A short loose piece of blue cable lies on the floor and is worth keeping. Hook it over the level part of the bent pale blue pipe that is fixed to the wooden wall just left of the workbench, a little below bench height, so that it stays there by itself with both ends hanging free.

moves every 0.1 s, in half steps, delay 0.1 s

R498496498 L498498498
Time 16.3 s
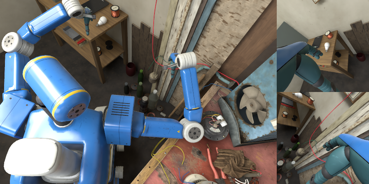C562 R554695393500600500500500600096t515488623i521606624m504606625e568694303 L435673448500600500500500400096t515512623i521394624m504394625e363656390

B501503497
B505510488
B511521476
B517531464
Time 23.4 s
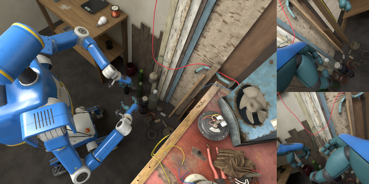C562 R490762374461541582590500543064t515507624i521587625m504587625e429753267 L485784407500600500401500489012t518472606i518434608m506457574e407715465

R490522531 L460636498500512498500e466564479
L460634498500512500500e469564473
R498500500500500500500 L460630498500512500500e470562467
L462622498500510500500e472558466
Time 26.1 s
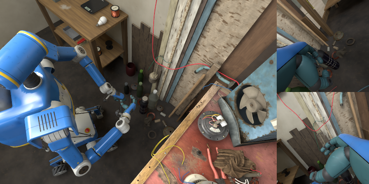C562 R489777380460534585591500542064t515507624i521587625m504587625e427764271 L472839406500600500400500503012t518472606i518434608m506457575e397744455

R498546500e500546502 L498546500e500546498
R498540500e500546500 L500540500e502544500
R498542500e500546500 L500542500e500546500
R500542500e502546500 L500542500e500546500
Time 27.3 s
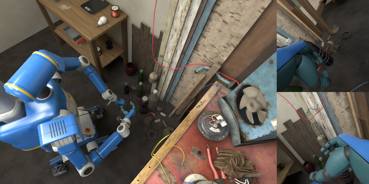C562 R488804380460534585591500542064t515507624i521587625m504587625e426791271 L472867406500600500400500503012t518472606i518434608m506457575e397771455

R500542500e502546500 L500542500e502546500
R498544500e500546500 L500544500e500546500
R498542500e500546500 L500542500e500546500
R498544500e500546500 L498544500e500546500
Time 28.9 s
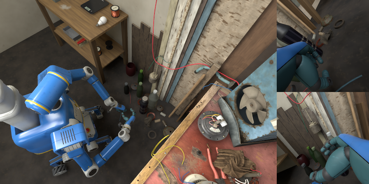C562 R488838380460535585591500542064t515507624i521587625m504587625e427827271 L472901406500600500400500503012t518472606i518434608m506457575e397806455

R500502500
L500500500
hold
hold
L497512505
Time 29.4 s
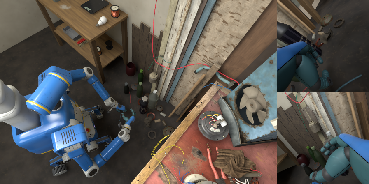C562 R489839380460535585591500542064t515507624i521587625m504587625e427829271 L472902406500600500400500503012t518472606i518434608m506457575e397808456

L494530511
L488558520500498500500
L484580527
L481596531500498500500
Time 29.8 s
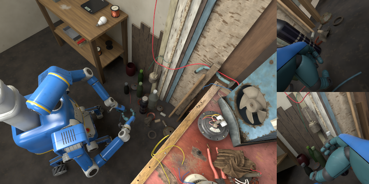C562 R489839380460534585591500542064t515507624i521587625m504587625e427829271 L471908408500600500400500503012t518472606i518434608m506457575e396810454

L483596533
L487586526
L493572517e503534444
L496548507
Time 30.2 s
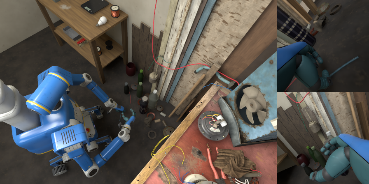C562 R489839380460535585591500542064t515507624i521587625m504587625e427829271 L468926414500600500400500502012t518472606i518434608m506457575e393819444

L498526502
L500510500500498500500
L500504500
hold
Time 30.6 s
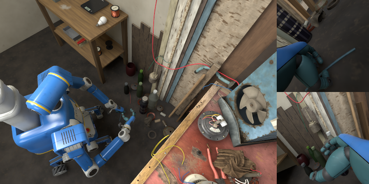C562 R488839380460535585591500542064t515507624i521587625m504587625e427829271 L468934415500600500400500501012t518472606i518434608m506457575e394823437

hold
hold
L500500500
L500504500
L500508500
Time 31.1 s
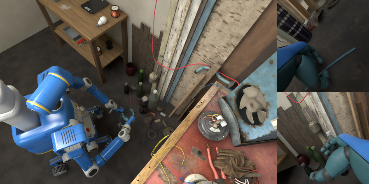C562 R488839380460534585591500542064t515507624i521587625m504587625e427829271 L468934415500600500400500501012t518472606i518434608m506457575e394823437

L500510500
L500510500
L500510500
L502510500
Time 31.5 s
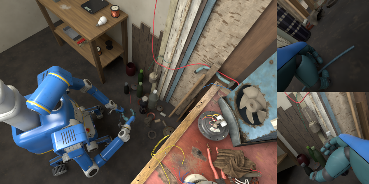C562 R488839380460534585591500542064t515507624i521587625m504587625e427829271 L468936415500600500400500501012t518472606i518434608m506457575e394824434

L502510500
L500510500
L498496500
hold
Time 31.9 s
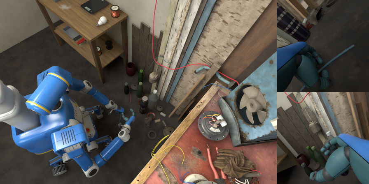C562 R488839380460534585591499542064t515507624i521587625m504587625e427829271 L468938415500600500400500501012t517473606i518435607m506457575e395825431

Li499498501
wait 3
Lt500495500i500504500
hold
Li501505500
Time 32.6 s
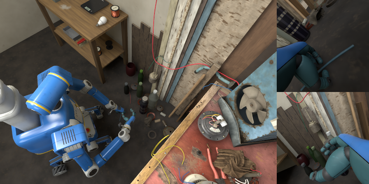C562 R488839380460534585591500542064t515507624i521587625m504587625e427829271 L468937415500600500400500501011t518472606i517434608m506457575e395825432

Li501505500
Lt500499500i501505500
Lt500501500i500505500
Lt500504500i500505500
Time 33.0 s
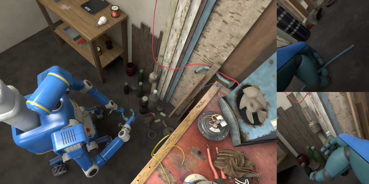C562 R489839380460534585591500542064t515507624i521587625m504587625e427829271 L468937415500600500400500501003t518467606i519441608m506457575e395825432

Li500505500
L498498500i501505500
Li501505500
Li501505499
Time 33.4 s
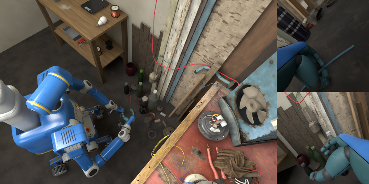C562 R489839380460534585591500542064t515507624i521587625m504587625e427829271 L468937415500600500400500501005t518471606i519446608m506457575e395825433

Li500505499
Li500502499
Lt500497499i500501499m500500499
Lt501495499i501503498m500500497
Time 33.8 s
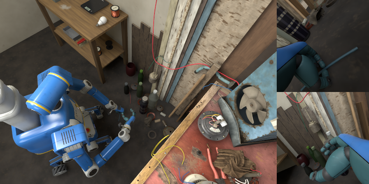C562 R489839380460534585591500542064t515507624i521587625m504587625e427829271 L468937415500600500400500501003t518471606i519450607m506457575e394825432

L500498500
L500500500t500498501i500502500m500500501
Li499500500
L500502500t500498500i500503499m500500501
L500502500t500496498i501505497m500500497
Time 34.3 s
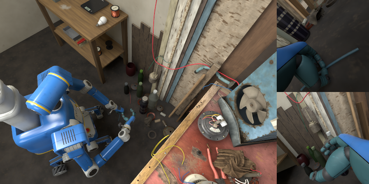C562 R488839380460534585591500542064t515507624i521587625m504587625e427829271 L468937415500600500400500501000t518467606i519451607m506457574e394825432

L502500500
Lm500500497
Lt500496498m500500497
Lm500500497
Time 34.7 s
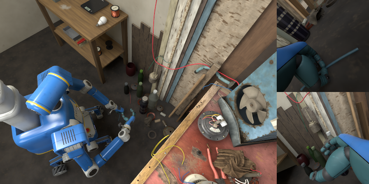C562 R488839380460534585591500542064t515507624i521587625m504587625e427829271 L468937415500600500400500501000t518466606i519450607m507457570e394825432

Lm500500497
L502500500m500500497
L502494500t501494497i502508495m500500497
L502486500t501493497m500500497
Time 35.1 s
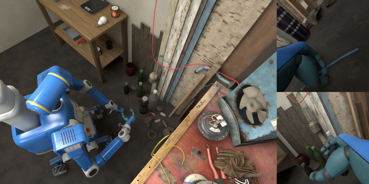C562 R488839380460534585591500542064t515507624i521587625m504587625e427829271 L468937415500600500400500501000t517466606i519450608m507457566e394825433

L502476500
L502468502t501493496i502509494m500499498
L500462500
L500454500
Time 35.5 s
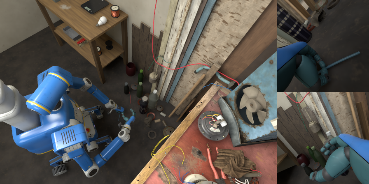C562 R489839380460534585591500542064t515507624i521587625m504587625e427829271 L468932415500600500400500501000t517466607i519450608m507456564e394822439

L500430498500506498500m500499499
L505402497503514496500e502442582
L507374493505530495500e517416595
L513356488507546495500
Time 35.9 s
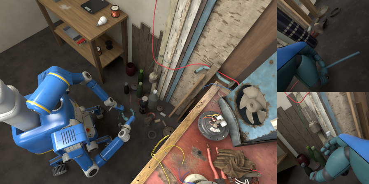C562 R489839380460534585591500542064t515507624i521587625m504587625e427829271 L469918414502600501400501507000t517466607i519450608m507455563e393816449

L513346484509556494500
L514342482512560492500
L514340482512562492500e561348559
L516340483512564492500e571332541
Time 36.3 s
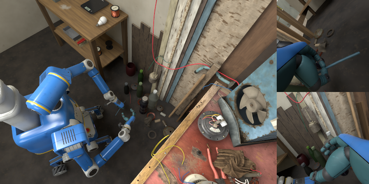C562 R488839380460534585591500542064t515507624i521587625m504587625e427829271 L472885411509599507412505548000t517466607i519450608m507455563e403787469

L518342483510562492500e571320523
L518346483509560494500e567316501
L513372488509550496500
L510406492507538495500
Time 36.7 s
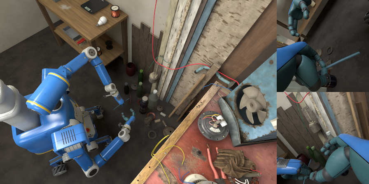C562 R488839380460534585591500542064t515507624i521587625m504587625e427829271 L475859408517598509434504575000t518466607i519450608m507455563e412761472

L505448495
L505478497502508500500
L502494498
hold
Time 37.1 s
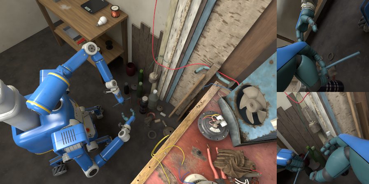C562 R488839380460534585591500542064t515507624i521587625m504587625e427829271 L476850408519598509444503583000t518466607i519450608m507455563e416746469

hold
hold
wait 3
R485498523 L500496500497498505500
R471500551 L500496500493494513500
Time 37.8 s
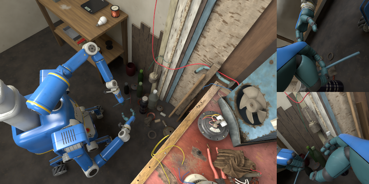C562 R488839381460535585591500542064t515507624i521587625m504587625e427829271 L476850408518598509444503583000t518466607i519450608m507455563e417744468

R455500581 L502498500490492518500
R448500598 L500500500492492519500
R444500603500500500500 L500498502
R448500596 L500496502499498506500
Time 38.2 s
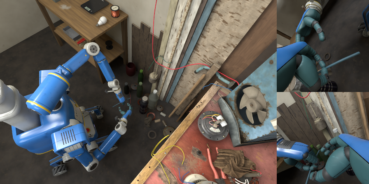C562 R478840399460534585590500543064t515507624i521587625m504587625e423833284 L476850408507600504440500580000t518466607i519450608m507455563e422739464

R461502574e496508548
R474506550e514502521
R487516524e520498502
R494528507 L498498498500500498500
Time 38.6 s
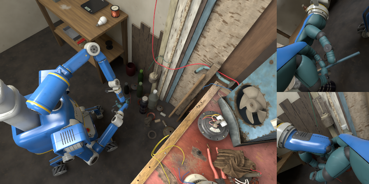C562 R473841410460534585590500543064t515507624i521587625m504587625e423834290 L476850408506600504440500580000t518466607i519450608m507455563e423738463

R500536502 L498498498501500496500
R502542498 L498498498504500493500
R501544496 L498498500504500491500
R501544494 L498496500504500491500
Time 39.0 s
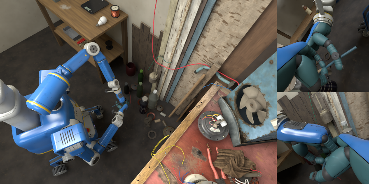C562 R473849410460534585590500543064t516507624i521587625m504586625e426834289 L475851408509599505440501580000t517466607i519450608m507455563e422740465

R501542494 L500496500504500491500t501492496
R501540496t499503500i500496500m499497500 L500494500504500489500
R500532498t499513500i500493500m500496500 L500494500504500489500
R498526498t500526497i500485499m500491499 L498494500506500491500
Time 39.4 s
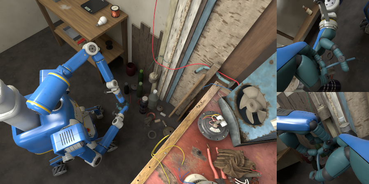C562 R473856410460534585590500543061t517509624i521585625m504585625e429833287 L476851408515598508440503580000t517466607i519450608m507455563e418745468

Rt500531493i499481497m500489498
R498506498t499520496i499486498m500490499
Rt498506499i499493499m500492500
Rt499503500i500494500m500493500
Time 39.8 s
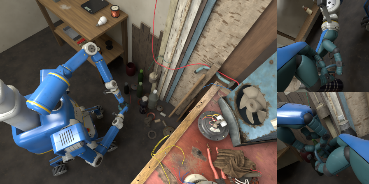C562 R473859410460534585591500542020t517536621i521568624m505573624e431832286 L476851408518598510440503580000t517466607i519451609m507455563e416747470

Rt500515495i500486497m500490498
Rt502525489i499480494m500488497
Rt502524489i499481493m500489497
Rt501517492i499486495m500492498
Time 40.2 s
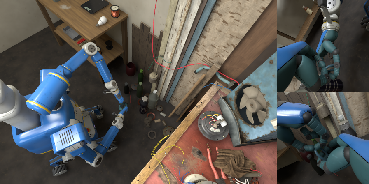C562 R473859410460535585591500542000t518548617i521557622m505562622e431832286 L476850408518598510440503580000t517466607i519450609m507455563e416747470

Rt501513495i500486495m500494499
Rt502513495i500485495m500496500
Rt501510496
R500498500t501505499i499489497m500499501
Rt500500501i498492498m500501501
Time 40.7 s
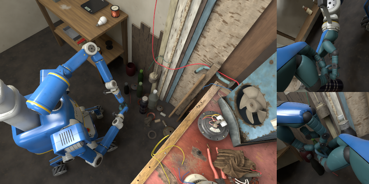C562 R473859410460535585591500542000t517552617i522557623m504555621e431832286 L476850408518598510440503580000t517466607i519450609m507455563e416747470

Rt499497502i499494499m500502502
Rt499494503i499498499m500504502 Lt501493496i502508494
Rt499485505i500505501m500509503
Rt499479504i500511501m500513502 Lt501494497i502507495
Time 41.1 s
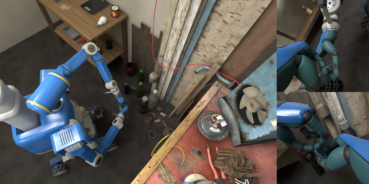C562 R473859410460535585591500542000t516546620i522557624m504557623e431832286 L476850408518598510440503580000t517466607i519450608m507455563e416747470

Rt499481503i500512501
Rt499484501i499509500
Rt499493500i500504500
Rt500499500i500500501
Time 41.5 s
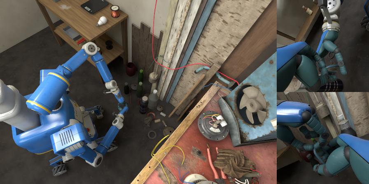C562 R473859410460535585591500542030t515524624i521570625m504569625e431832286 L476850408518598510440503580000t517466607i519450608m507455563e416746470

Rt500497500i500503500m500505500 Lt501495497
Rt500489500i500512500m500514500
hold
Ri500508500m500508500
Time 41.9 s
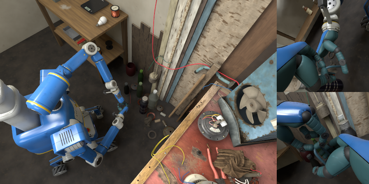C562 R473859410460535585591500542041t515519624i521575625m504575625e431832286 L476850408518598510440503580000t517466607i519450608m507455563e416746470

hold
hold
hold
L500490500
L498478500
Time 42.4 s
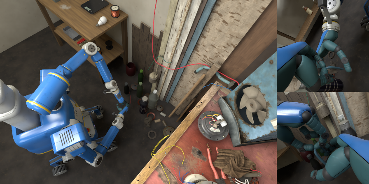C562 R473859410460534585591500542056t515511624i521583625m504583625e431832286 L476850408518598510440503580000t517466607i519450608m507455563e416746470

L498456500
L498440500
L499426504500496500500
L494420511502492502500
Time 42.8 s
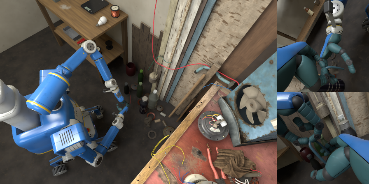C562 R473859410460534585591500542057t515511624i521583625m504583625e431832286 L476842408518598510440503580000t517466607i519450608m507455563e414736469

R500496492 L482410529503482505500
R500494482 L472402549504472509500
R501490464 L461396570505460513500
R502488449 L457392581507454516500
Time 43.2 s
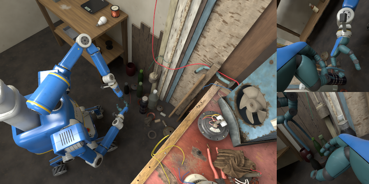C562 R473859408460535585591500542057t515511624i521583625m504583625e431832283 L472825415513598514429499571000t517466607i519450608m507455563e405716467

R503488445 L458400577509454516500e436368442
R504488452 L466414567507460514500e437406459
R502490458 L470426559508464512500e430448484
R502490451 L466420567507462514500e408480512
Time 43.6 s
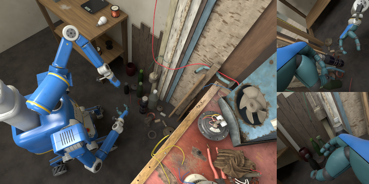C562 R474857399460534585591500542057t515511624i521583625m504583625e432830276 L465808428500598520414490550000t517466607i519450608m507455563e395699461

R501488443 L458406577507456516500e385512534
R505484436 L452392584507452518500e379538545
R503486433 L449388590509448518500e393552544
R503484435 L451388592511448518500e418554534
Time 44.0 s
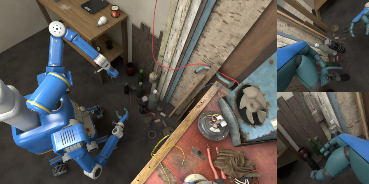C562 R474856388460535585591500542057t515511624i521583625m504583625e433825265 L457791442486596522405480524000t517466607i519450608m507455563e374699466

R503486437 L452388594511446518500e442548525
R502488449 L453390592509448518500e463530513
R503490464 L453394590509450518500e477508502
R502494482 L463414572509460514500e491492494
